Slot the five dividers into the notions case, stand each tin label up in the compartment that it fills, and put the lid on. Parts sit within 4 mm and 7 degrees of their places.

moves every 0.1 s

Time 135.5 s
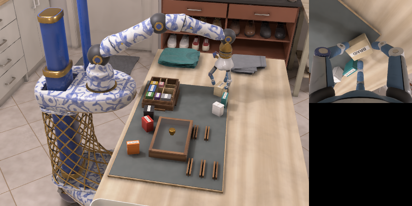C534 R586740657499600500599501490063t500461646i534519647m466519646e506664662

R499505500t500504500i496498500m504498500
R499503500t500504500i496498500
R500501500t500505500i496498500m504498500
Rt500504500i496498500m504498500
Rt500501500i499499500m501500500
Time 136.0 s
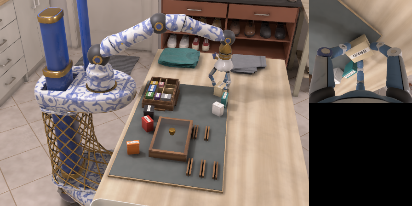C534 R585742657499600500599501490054t500465647i530517647m469518646e506664662

Rt500504499i494497498m506497499
Rt500508498i490494497m510494497
Rt500510497i488493496m512492496
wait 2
R500493500m511492496
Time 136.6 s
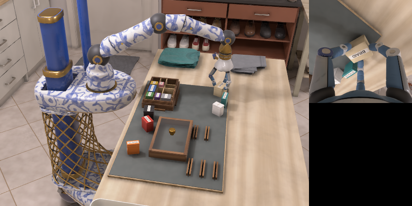C534 R585742657499600500599501490050t500467646i527516646m471517646e506664662

R499485500i491495497
R496471499500499499500
R489461498500498500500
R477459495500496500500
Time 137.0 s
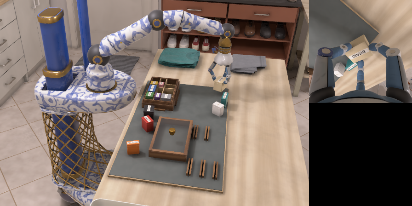C534 R583731657500600500600500491050t500467646i527516646m471517646e503659662

R465465493500494500500
R452477490500491501500m510491496
R442488488500489501500
R437495488499489501500
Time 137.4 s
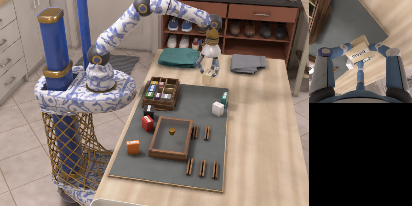C534 R565721653501600500600499503050t500466646i527516646m471517646e486640660

R435498487499489501500
R435499487500488502500
R436500487500488502500
R438500488500489502500
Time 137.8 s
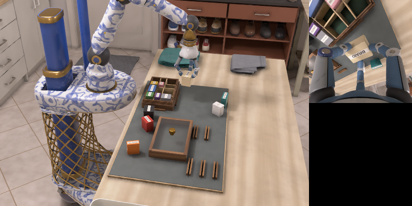C534 R538720647501600499598500520050t500466646i527516646m471517646e463627659

R446500489500490502500
R458504491500492502500
R470508494499495501500i492495497m510490496
R483510497499497501500
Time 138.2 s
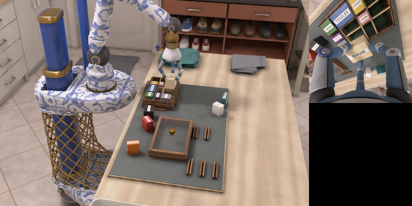C534 R520722644500600499595500531050t500466646i527516646m471516646e449623660

R493510499500499501500
hold
hold
hold
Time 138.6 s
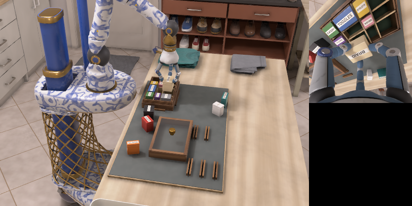C534 R518725643499600499595501532050t500466646i526516646m470516646e449623660

Ri494495498
hold
R500500499
hold
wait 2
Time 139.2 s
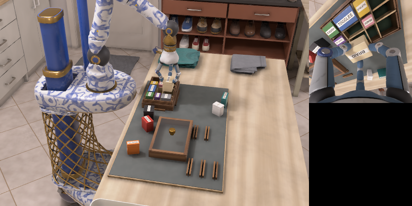C534 R518725643499600499595501532050t500466646i527515646m470516646e449623660

R501503502499499500500
R501507503498498501500
R501510502499498501500
R500513501
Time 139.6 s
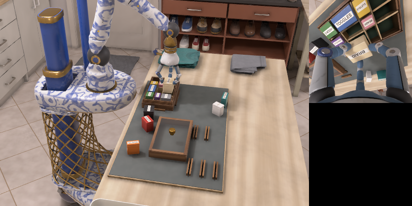C534 R518728644498600497594503534050t500466646i527515646m470516646e451623660

R500517500
R499520500
R500520500t500511497i495495499
R500518500
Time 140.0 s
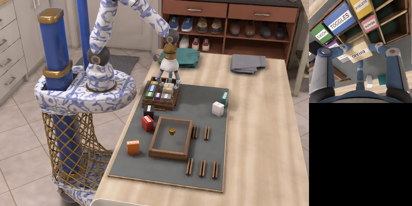C534 R518737644498600497594503534050t500466646i527515646m471516646e456624659

R500514500
R500510500t500508498i496497499m508492497
R499506500t500503499i499499499m503497499
R500504500t500499500i501500500m499500500
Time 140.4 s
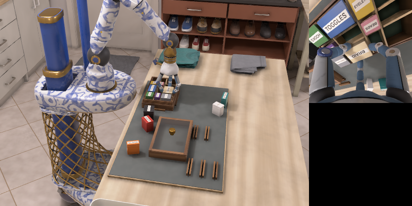C534 R518741644498600497594502534051t500465646i527515646m470516646e459625658

R500501500t500499500i501501500m499501500
Rt500498500i502501500m498501500
Rt500498500i502502500m498501500
Ri502501500
Ri503502500
